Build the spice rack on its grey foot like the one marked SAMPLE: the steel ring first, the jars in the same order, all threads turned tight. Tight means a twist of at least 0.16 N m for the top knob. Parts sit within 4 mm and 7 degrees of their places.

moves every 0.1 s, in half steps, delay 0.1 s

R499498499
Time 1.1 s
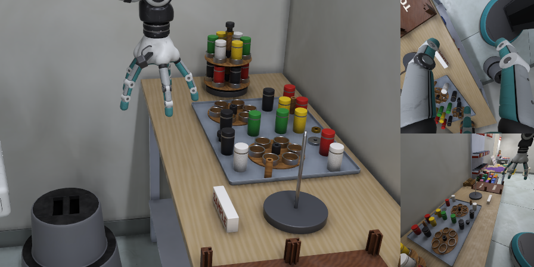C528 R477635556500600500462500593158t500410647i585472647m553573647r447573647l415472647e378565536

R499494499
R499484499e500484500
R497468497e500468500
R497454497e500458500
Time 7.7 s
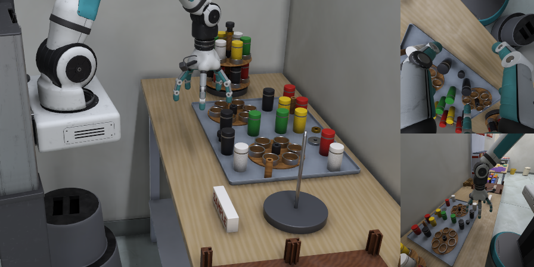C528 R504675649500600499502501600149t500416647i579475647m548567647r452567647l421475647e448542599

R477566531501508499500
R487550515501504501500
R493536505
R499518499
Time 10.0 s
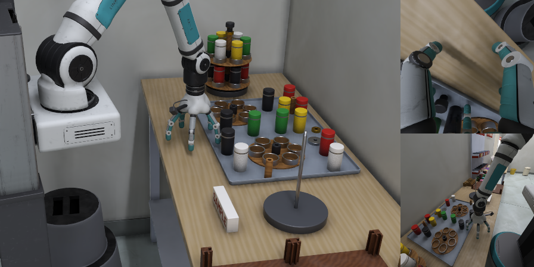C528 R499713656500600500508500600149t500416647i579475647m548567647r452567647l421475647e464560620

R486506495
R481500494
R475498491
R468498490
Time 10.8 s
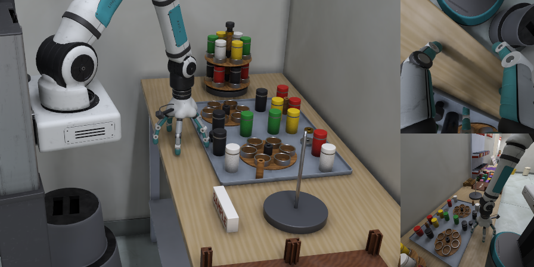C528 R487715653500600500508500600152t500416647i579475647m548567647r447569646l417476646e461559621

R434498481r509498502l508498502
R435498482r508497501l508497501
R437498481r508497501
R437498481r508497501l507497501
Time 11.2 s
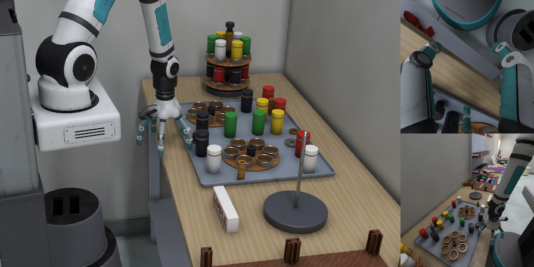C528 R475715650501600501508499600151t500416647i579475647m548567647r450568646l420475646e455556622

R440498480
R448498483l506498501
R465498488
R480498493l505499501
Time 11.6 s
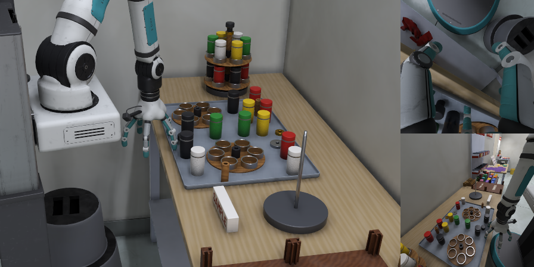C528 R463715648501600500508500600149t500417647i579475647m548567647r452567646l422474647e449554623

Rr505499502
hold
Rr505499502
R494498495r505499501l504500501
R494494495t500502500i499500500m499499500r502500500l503500501
R496476496t500506500i495501500m497496500r500501500l501501501
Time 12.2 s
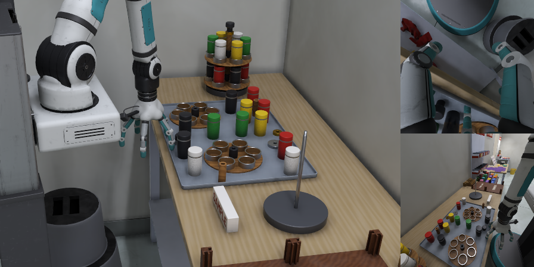C528 R463715648500600501509499600149t500417647i579475647m548567647r452567647l422474646e448554623

R496452496t500509500i492502500m495493500r500501500l501500500
R497420497t500510500i490503500m494492500l501500500
R504400498t500508500i490504500m494491500r499500500
R528400499500502500500t500506500i489504500m494491500l499500500
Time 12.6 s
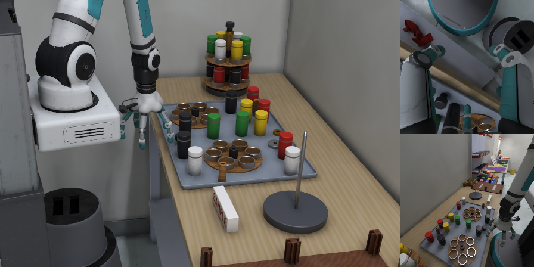C528 R462705647500600501508499600139t500425647i571476647m544561647r451568647l422475647e444547615

R554416500500506500500t500504500i489504500m493491500
R582448504499510501500t500504500i489503500m493491500
R602478506497512500500t500505500i489503500m493491500
R614498506497512500500t500505500i489504500m493490500
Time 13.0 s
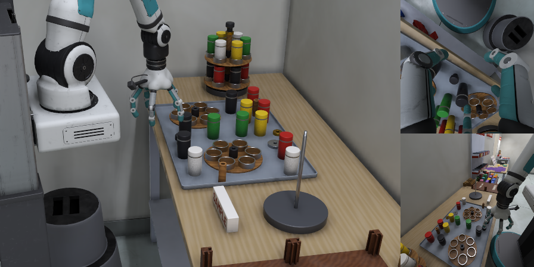C528 R472688648500600501512499599127t500432647i559481647m536550647r451568647l421474647e440540601

R614504506500510500500t500505500i489504500m493490500
R612504504501512499500t500505500i489504500m493490500
R612502504500512497500t500505500i489504500m493490500
R612502504499512499500t500505500i489503500m494491500
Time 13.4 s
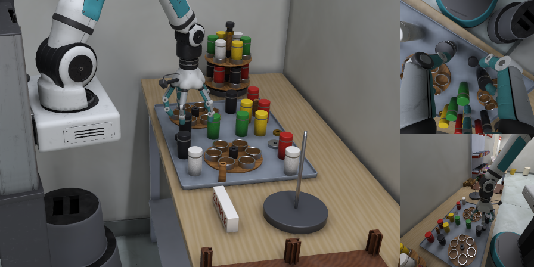C528 R497688649499600500521500598113t500438647i546485647m528539647r451568647l421474647e452545605

R612504504500512500500t500505500i495502500m497495500
R612504504501512499500t500505500i495501500m498497500
R609502504500510497500t500506500
R609502504500510497500t500508500m499499500
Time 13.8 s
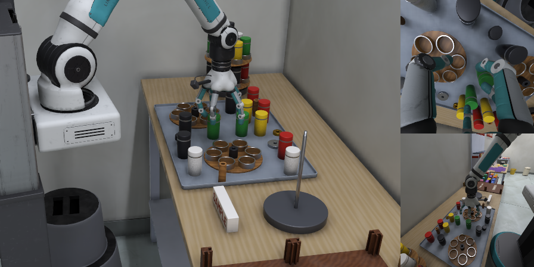C528 R521689650499600500529500596103t500444647i537488647m523531647r451568647l421474647e465553607

R609502504501512499500t500509500
R609502504501512499500t500510500
R606502505499512499500t500511500
R596502504499510499500t500504499i495502498m496495498r504494501l507502501
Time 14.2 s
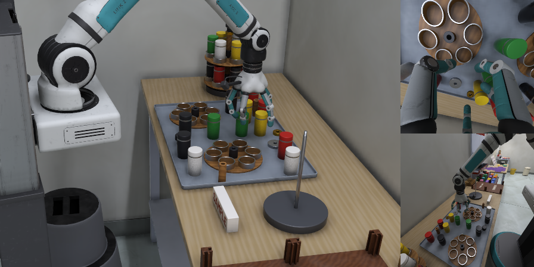C528 R544690651499600500537500593096t500454647i535488647m522530647r451568647l421474647e477564609

R581502503501508499500t500513496i481507492m488483492r516478503l526508503
R558500501501506499500t500502500i501500500m500501500r501499500l502501500
R538498499501504499500t500502501r499502499l499500499
R520498499m507509504r496505497l495498498
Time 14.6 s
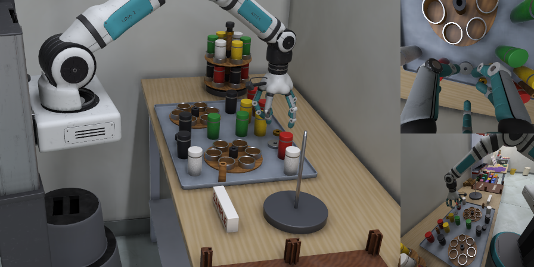C528 R562691652499600499543501590070t500466645i524492643m515521643r460556649l436479649e486575610

Rr502497498l503501498
Rr505493499l508503499
Rr506492499l510503499
Rr507491500l511503500
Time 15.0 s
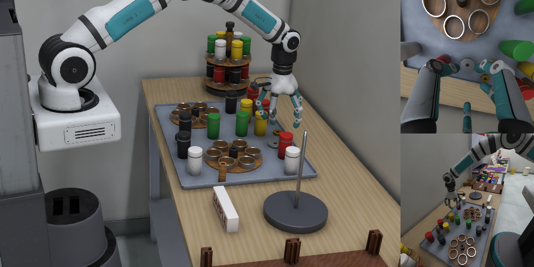C528 R565691652500600500543501590081t500463647i535489646m522529647r458558647l434478647e487577610

R499514499r507491500l511503500
R499532499r507490500l511504500
R500556500r507490500l511504500
R501568499r507490500l511504500
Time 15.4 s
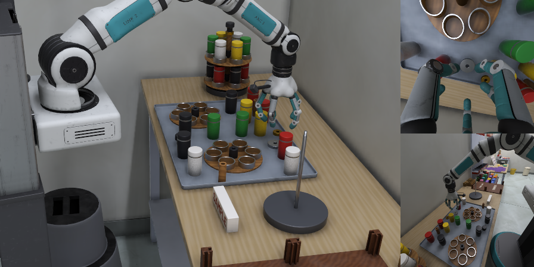C528 R565695652500600500543500590072t500463647i535489646m522529647r466548646l446482646e488578611

R500570497501502499500r507490500l511504500
R499560499r507490500l511504500
R499544499r507491500l509503500
R499530499t500511496i484505494m490487494r508488496l514504496
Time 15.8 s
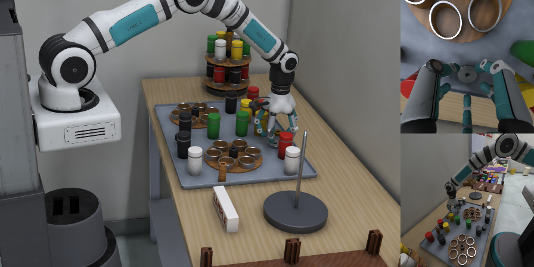C528 R565709653500600500544500590063t500463647i535489646m522529647r474536647l458487647e492587613

R500514497t500499500i500499500m500501500r503496500l503501500
Rt500498501i502499501
Rt500494502l497499502
Ri504499501
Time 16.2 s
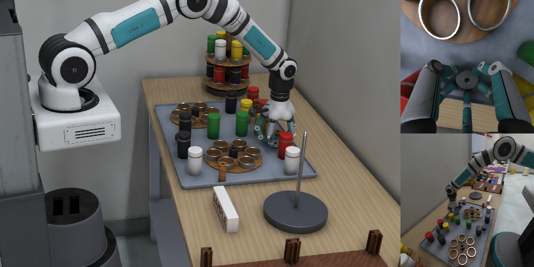C528 R565713653500600500544500590053t500465646i531490645m519527646r479529646l466489646e493589613

R499498499m501501500
R499502499
R499506499
R500508497
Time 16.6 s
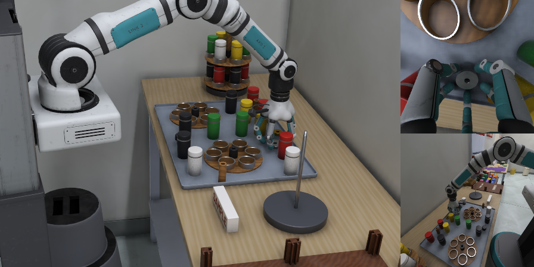C528 R565714653500600500544500590058t500463647i535488646m522530646r478530646l465489647e493590613

R500506497
R497506497
R497498497
hold
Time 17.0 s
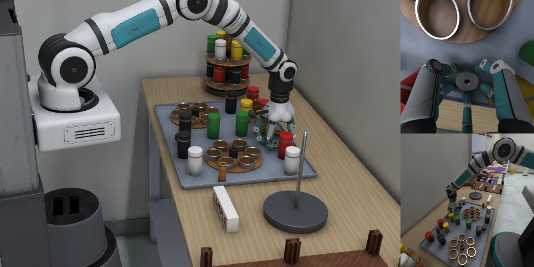C528 R565715653500600500544500590058t500463647i535489646m522530646r478530646l465489646e493590614

hold
R500498497
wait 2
Rt500504500i497501500m498498500r502497500l503501500
Rt500505500i496501500m498496500r503496500l505501500
Rt500505500
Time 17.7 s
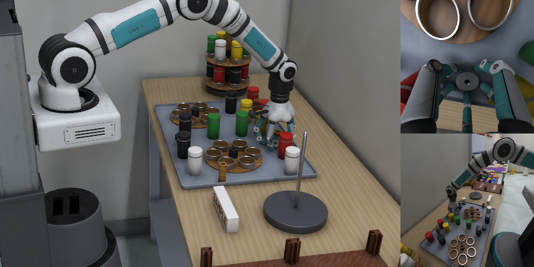C528 R565715653500600500544500590055t500465647i534489646m521529646r479529646l466489647e493590614

Rt500505500i496501500m498496500r503496500l505502500
Rt500505500i496502500m497497500r503496500l505502500
Rt500505500i496502500m497497500r503496500
Rt500500499i496502500m497497500r500500499l505502500
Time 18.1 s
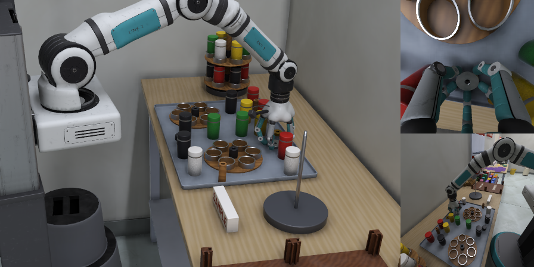C528 R565714653500600500544500590045t500470647i529490646m519525647r482525647l471491647e493590614

Rt500502500i499500500m499500500r501499500l501500500
Rt500507497i492502497m495493497r506492496l509503496
Rt500514495i485505493m490487493r511485493l516505492
Rt500517492i479506489m487481489r514480488l522507488
Rm487482489r513481489l521507489
hold
Rt500515493r513482490l520506490
Rm487483490
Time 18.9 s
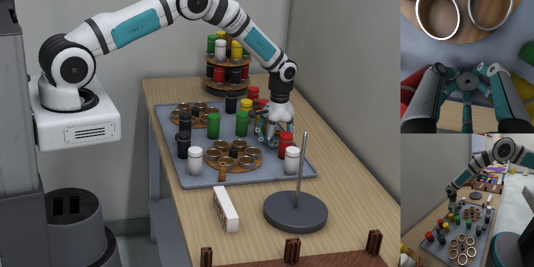C528 R565715653500600500544500590042t500472646i527492646m518524646r483523646l474491646e493590614

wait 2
R499476499
R499452499
R499422499
R498404493
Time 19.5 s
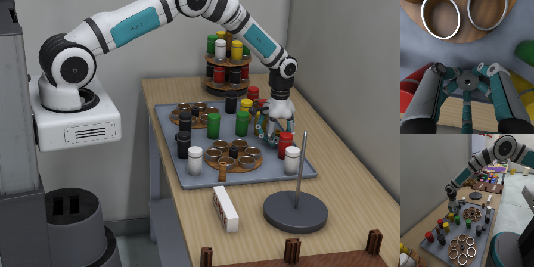C528 R565710653500600500544500590042t500472646i527492646m518524646r483523646l474491646e492587613

R500394482
R501398463
R503414440r514483490l519507490
R504430420
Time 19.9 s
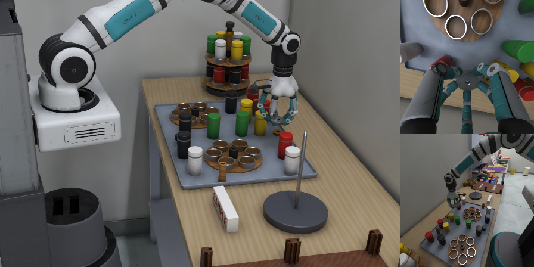C528 R565690649501600500544500590042t500472646i527492646m518524646r483523646l474491646e487575608

R504444406
R503450401
R503452398
R505452399
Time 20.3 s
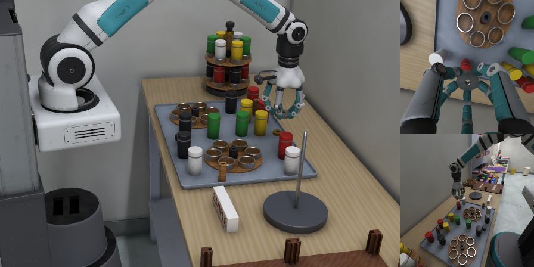C528 R566677631500600500544499590042t500472646i527491646m518524646r483524646l474492646e483564598

R505452399
R503454401
R503452401
R503454401
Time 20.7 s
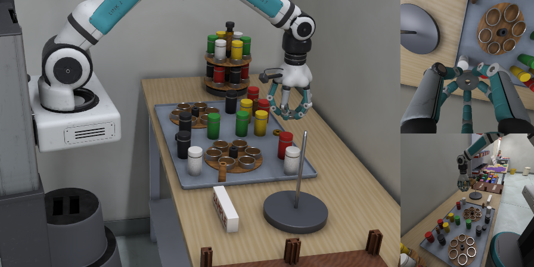C528 R567667610500600501544499590042t500472646i527491646m518524646r483524646l474492646e479557588

R505454399m486484489
R505454399
R503452401
R503452401
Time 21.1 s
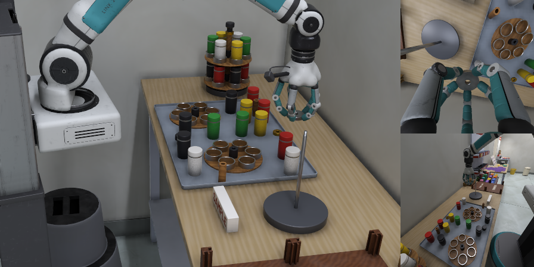C528 R568658589500600501544499590042t500472646i527491646m518524646r483524646l474492646e475553579

R502454402
R505456405
R503470416
R502488432
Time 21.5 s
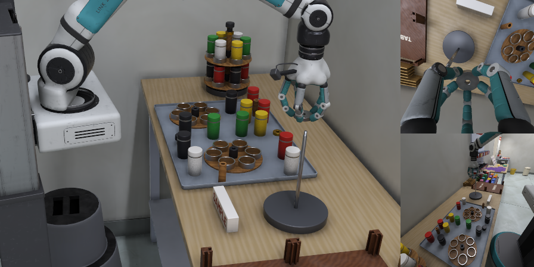C528 R568648568500600501544499590042t500472646i527491646m518524646r483524646l474492646e472551572

R499508459
R498520482
R498516496
hold
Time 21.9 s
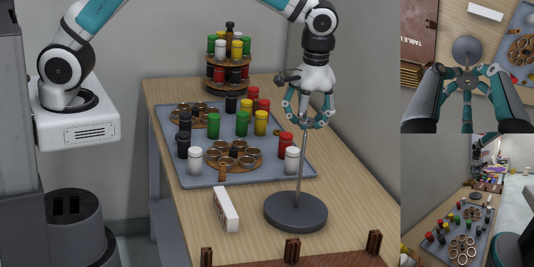C528 R569649558500600500544500590042t500472646i527491646m518524646r483524646l474492646e473552568

hold
hold
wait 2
R496498502
hold
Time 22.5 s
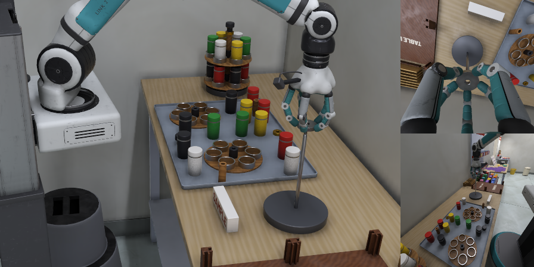C528 R569650558500600500544500590042t500472646i527491646m518524646r483524646l474492646e474552568

hold
Rm486484490l520505490
hold
hold
R497502500
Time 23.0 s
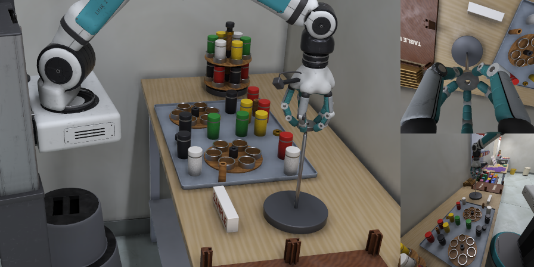C528 R569650558500600500544500590042t500472646i527492646m517524646r483523646l474491646e473552568

R497506497499500499500
R497510497
R497508497l519507490
R496510499
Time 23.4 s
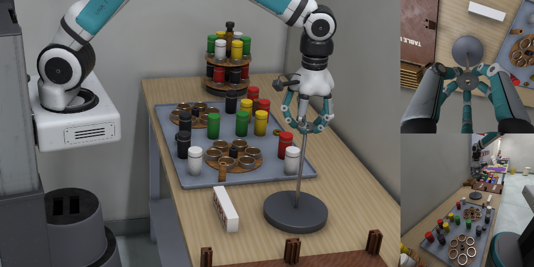C528 R569652558501600500544500590042t500472646i527492646m517524646r483523646l474491646e474552568

R496510499
R496510499
R499508499
R499504499
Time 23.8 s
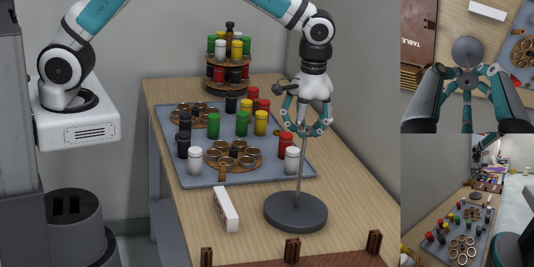C528 R568654558501600500544500590042t500472646i527492646m517524646r483523646l474491646e474552568

Ri480505490r515484489
R497498500
hold
Rt500514494i481504491m487485491r514485491l518506492
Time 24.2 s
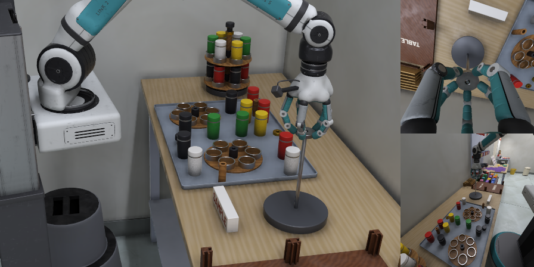C528 R568655558501600500544500590042t500472646i527492646m517524646r483524646l474492646e475553568

R497504500t500513494i483504492m488487492r512486492l516505493
R497512500503500500500t500512495i485503493m489488493r511487493l514505494
R497514497512500495500t500511495i486503494m490489494r511488493l514504494
R497512494524500489500i487503494l513504494
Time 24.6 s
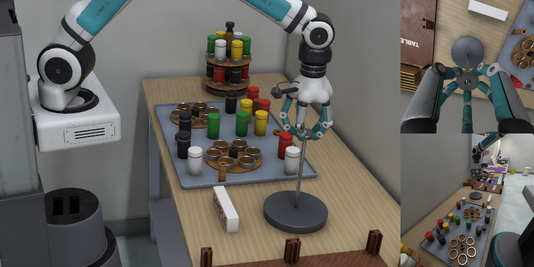C528 R568656558501600500544500590042t500472646i527491646m518524646r483524646l473492646e475553568

R495510493529500486500t500510496m490490495r510489494
R494512495530500487500i488503495l512504495
R496512496530500487500r510490494
R496516496530500484500t500509496m491490494
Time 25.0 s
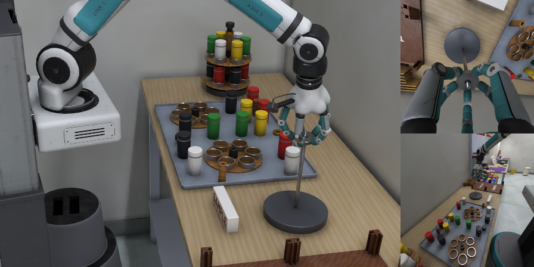C528 R568659557509598519543479588042t500472646i527491646m518524646r483524647l473492646e473552564

R496520496530500484500r509489494l511503496
R496524496532500486500t500508497l511502496
R496526499530500487500t500507498i488501496
R494526497530500487500
